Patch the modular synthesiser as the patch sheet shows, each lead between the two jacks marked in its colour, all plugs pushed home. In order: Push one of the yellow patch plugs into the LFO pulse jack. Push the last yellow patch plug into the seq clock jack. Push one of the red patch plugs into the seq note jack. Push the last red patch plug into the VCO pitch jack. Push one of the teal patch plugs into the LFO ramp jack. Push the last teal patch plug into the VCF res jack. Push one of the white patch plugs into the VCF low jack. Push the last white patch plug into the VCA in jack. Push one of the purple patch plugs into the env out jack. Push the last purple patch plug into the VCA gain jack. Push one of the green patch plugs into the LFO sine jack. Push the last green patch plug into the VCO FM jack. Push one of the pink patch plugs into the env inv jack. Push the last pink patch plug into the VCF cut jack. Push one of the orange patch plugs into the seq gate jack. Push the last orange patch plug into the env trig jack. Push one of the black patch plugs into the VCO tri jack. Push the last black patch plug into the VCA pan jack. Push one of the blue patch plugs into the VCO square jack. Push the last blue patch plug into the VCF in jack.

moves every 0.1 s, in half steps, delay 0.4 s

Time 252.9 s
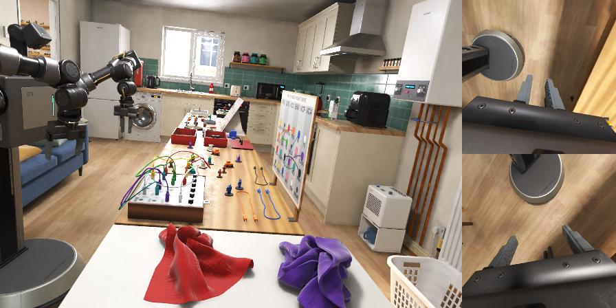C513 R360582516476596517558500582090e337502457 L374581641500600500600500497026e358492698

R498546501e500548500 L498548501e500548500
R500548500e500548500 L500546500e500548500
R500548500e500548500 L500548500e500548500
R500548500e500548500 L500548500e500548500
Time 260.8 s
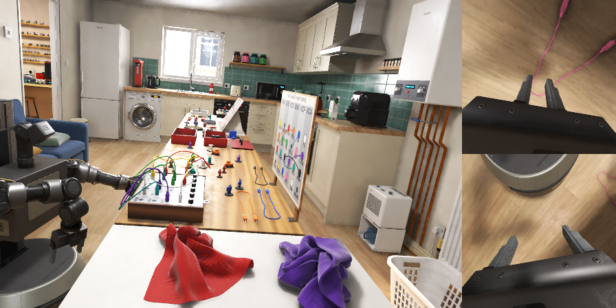C513 R360677516476596517558500582090e336598457 L399785659500600500535500406026e372669691

L500516500500500500494
L499536498
L498556497
L499564496
L499562498
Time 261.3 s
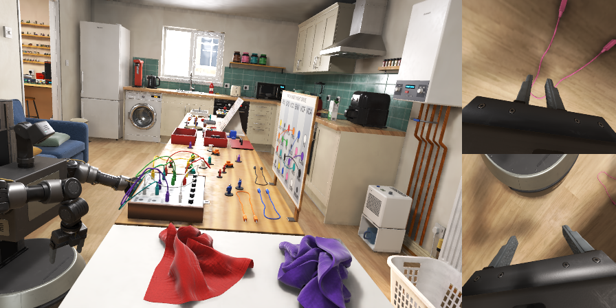C513 R360677516476596517558500582090e336598457 L399785659500600500534499406026e372670690

L499552498
L500542500
L500534497
L500522500
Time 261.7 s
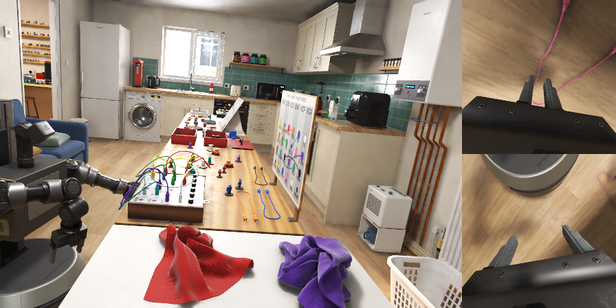C513 R360677516476596517558500582090e336598457 L399796659500600500534500406020e371679685

L500514500500500500479
hold
hold
hold
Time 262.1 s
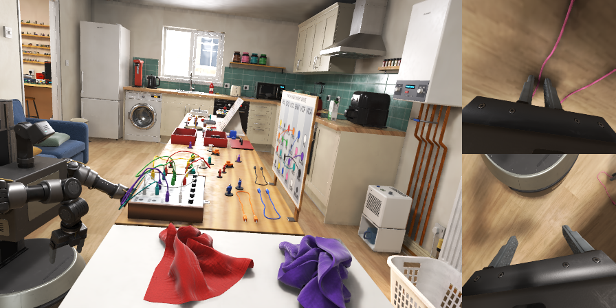C513 R360677516477596517558500582090e336598457 L399803658500600500534500406021e370683681

hold
hold
hold
hold
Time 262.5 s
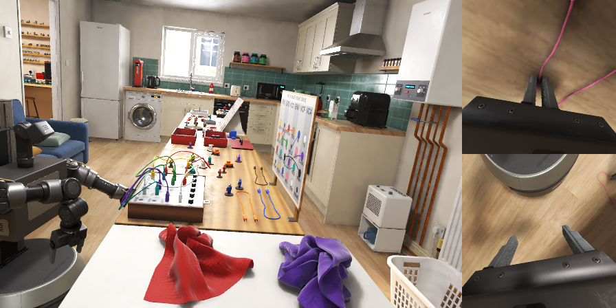C513 R360677516476596517558500582090e336598457 L399803659500600500534500406003e370683681

L498504497
L498494497
L498478497
L500462500
L502452499
L500452500
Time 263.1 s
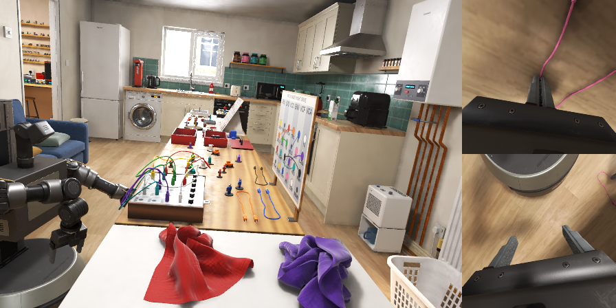C513 R360677516476596517558500582090e336598457 L399803658500600500534500406002e370683681

L500444497500502500500
L499434496502504499500
L501418492502506499500e515436524
L500406490502508499500
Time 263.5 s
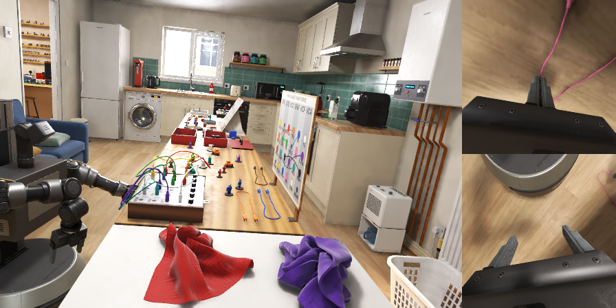C513 R360677516476596517558500582090e336598457 L399795658500600500534500406002e371677686

L500396487500508500500
L498392484500510500500
L499390483500512497500
L500388480500514497500
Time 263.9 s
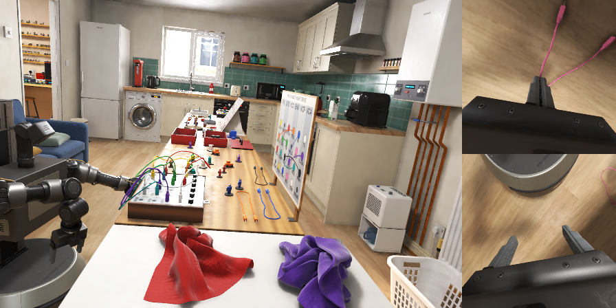C513 R360677516476596517558500582090e336598457 L399780657501600501531500405002e373666691

L499386478500516497500e506422511
L498380474500518497500e507418502
Re500498500 L497376472502520496500e504414499
L495372471502520496500e502414496
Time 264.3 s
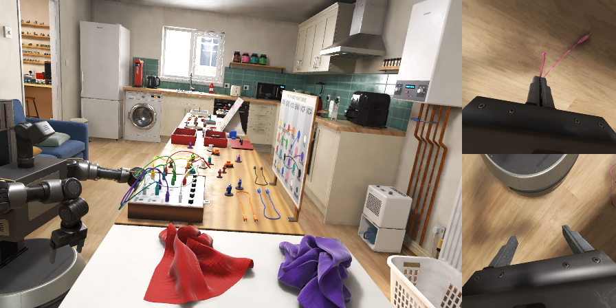C513 R360677516476596517558500582090e336598457 L399759654503600500524500403002e374652697

L494372469502522496500e500414493
L491372469500522497500e495416494
L490372467499522496500e491414492
L487372467499522496500e487412490
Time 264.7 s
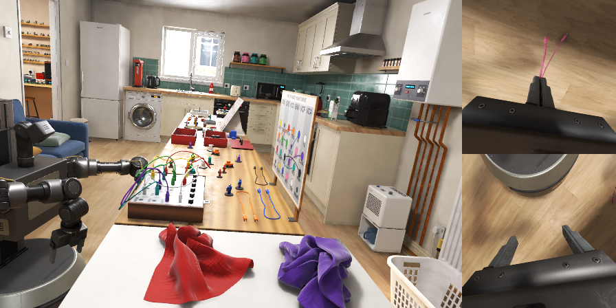C513 R360677516476596517558500582090e336598457 L398735649506600500511500401002e375636697

L486372468501522494500e479392486
L483372468499522496500e473390481
L480374467499522496500
L479374466499524496500e459398486
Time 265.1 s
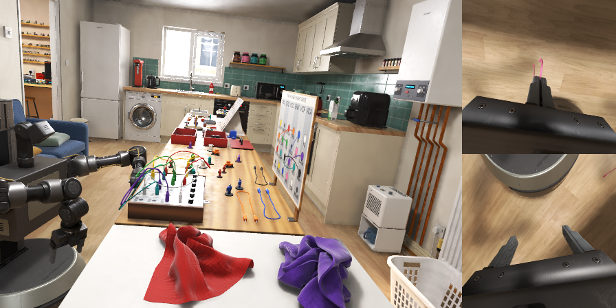C513 R360677516476596517558500582090e336598457 L396711643510600499496500400002e373619696

L476376465498524494500e452398483
L476372465498524494500
L473374465498524494500
L473378465499524496500
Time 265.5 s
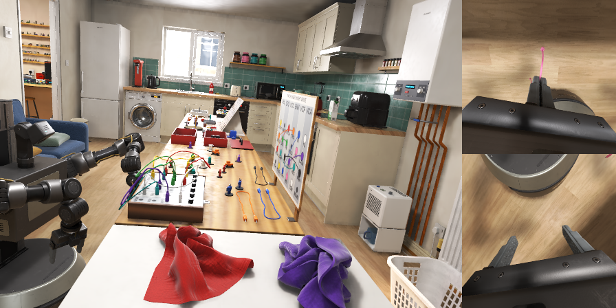C513 R360677516476596517558500582090e336598457 L393686636513599497481500402002e367599694

L472376463498524494500e438422484
L473380465498522494500e428418484
L474386469498522494500e431430485
L475396471498520497500e446448488
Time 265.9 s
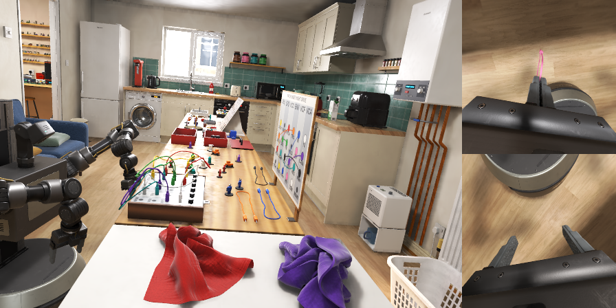C513 R360677516476596517558500582090e336598457 L388662630517598494466500406002e357582692

L479406473498518497500e456460488
L481414475498516497500e460464487
L484428479498514497500
L487438482498512497500
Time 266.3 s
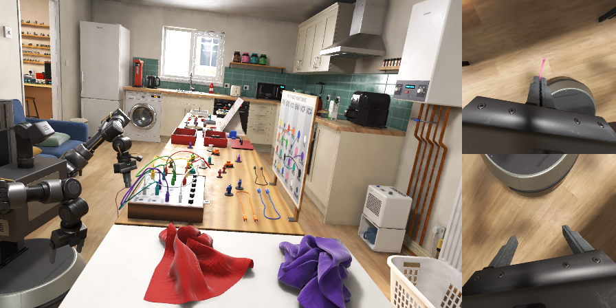C513 R360677516476596517558500582090e336598457 L383640623519598490452500412002e345569689

L489450486498510497500
L490458487499508498500
L493468490499506498500
L495478494
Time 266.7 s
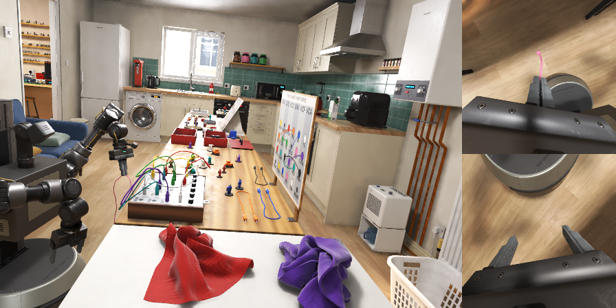C513 R360677516476596517558500582090e336598457 L380626620520597487445500417002e339564687

L498488497
hold
hold
hold
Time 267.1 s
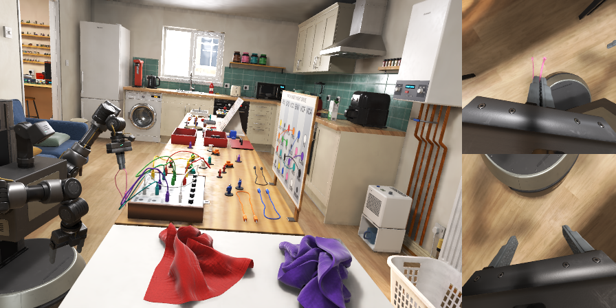C513 R360677516476596517558500582090e336598457 L378618617521597485440500420002e335561685

hold
R500496500 L500496500
R500488500e500490500 L500490500e497488500
R500478500e502480499 L500478500e498476501
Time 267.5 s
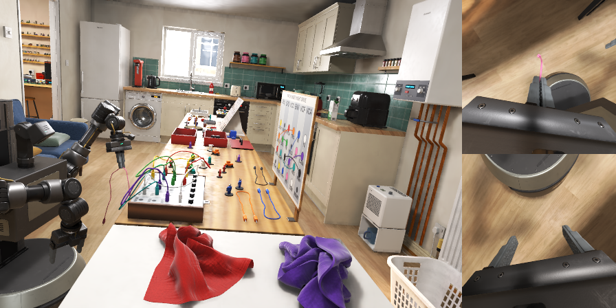C513 R360677516476596517558500582090e336598457 L378618617521597485441500420002e335560684

R500468500e502470499 L498468501e500466503
R500462500e500462500 L498462501e501460502
R500452500e498454501 L500454500e497454500
R500444500e496448501 L500444500e495450496
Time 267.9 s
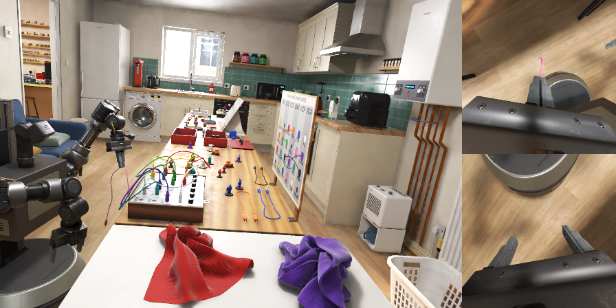C513 R360675516476596517558500582090e336596457 L378616617521597485441500420002e334558684

R500444500e497450500 L500444500e496452498
R500448500e498452501 L500446500e499452498
R500452500e500452500 L500452500e500452500
R500454500e500452500 L500452500e500452500
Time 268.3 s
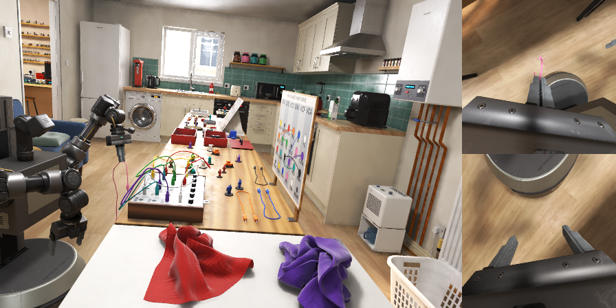C513 R360666516476596517558500582090e336587457 L378607617521597485441500420002e334550684

R498454501e500454500 L500454500e500454500
R498456501e500456500 L500454500e500456500
R500456500e500456500 L500458500e501456502
R500454500e500454500 L500454500e500454500
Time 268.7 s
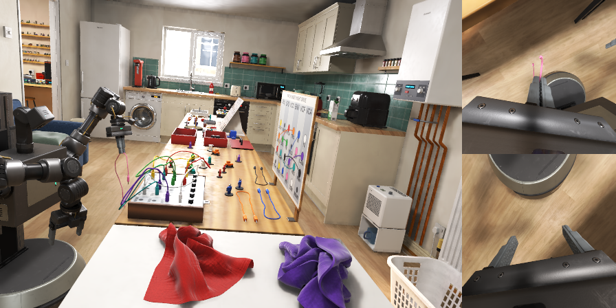C513 R360657516476596517558500582090e336578457 L378597617521597485440500420002e334541684

R500454500e500454500 L500454500e501454502
R500456500e500456500 L500456500e501454502
R500454500e500454500 L500454500e500454500
R500454500e500454500 L500454500e500454500
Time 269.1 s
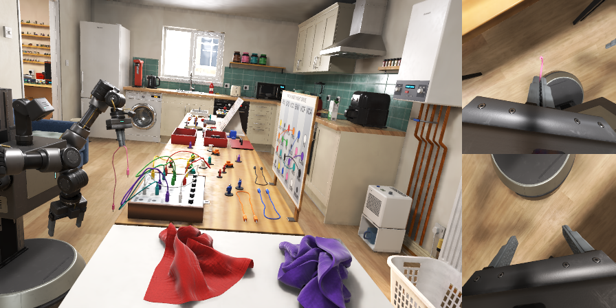C513 R360648516476596517558500582090e336569457 L378588617521597485441500420002e334532684

R500454500e500454500 L500454500e500454500
R500454500e500454500 L500454500e500454500
R500456500e500454500 L500456500e501454502
R500454500e500454500 L500454500e501454502
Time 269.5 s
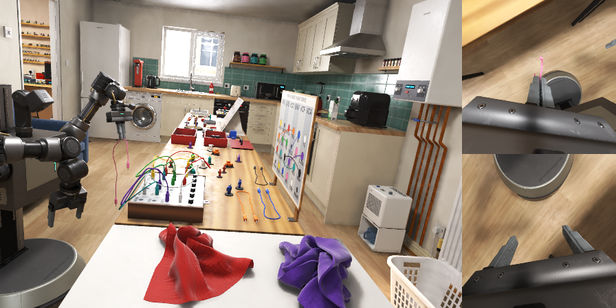C513 R360639516476596517558500582090e336560457 L378579617521597485441500420002e334523684

R500452500e500454500 L498452501e500452500
R500452500e500454500 L500452500e498454501
R500454500e500454500 L500454500e498454501
R500454500e500454500 L500454500e500454500
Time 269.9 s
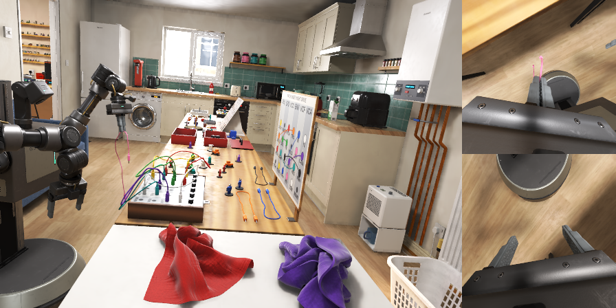C513 R360630516476596517558500582090e336551457 L378571617521597485441500420002e334514684

R500454500e500454500 L500452500e500454500
R498454501e500454500 L500454500e500454500
R498454501e500454500 L500454500e500454500
R500454500e500454500 L500456500e501454502
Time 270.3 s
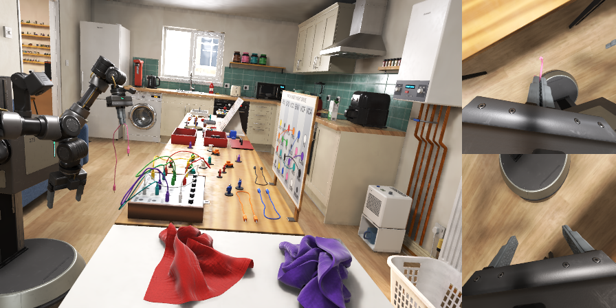C513 R360621516476596517558500582090e336543457 L378562617521597485441500420002e334505684

R500458500e502456499 L498458501e502456503
R500464500e503460498 L498464501e505458504
R500474500e503468498 L500472500e505466504
R500482500e502480499 L500482500e504478502
